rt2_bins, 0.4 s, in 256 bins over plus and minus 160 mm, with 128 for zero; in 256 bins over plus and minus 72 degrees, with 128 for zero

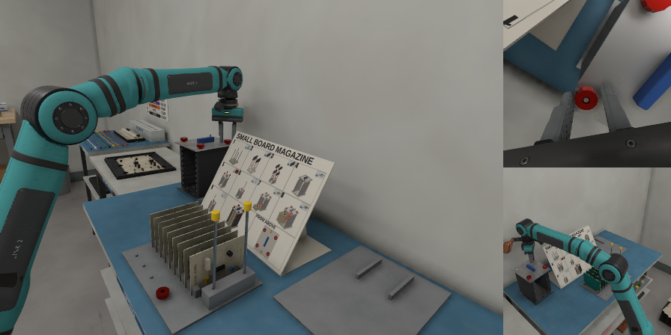R 862 41 214, 0 0 -100, -60 80 0, 34. Base. Camera 120 -718 463, 72 61 -32, 66 -75 4

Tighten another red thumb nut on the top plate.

0 128 128 128 128 128 138 176 128 128 128
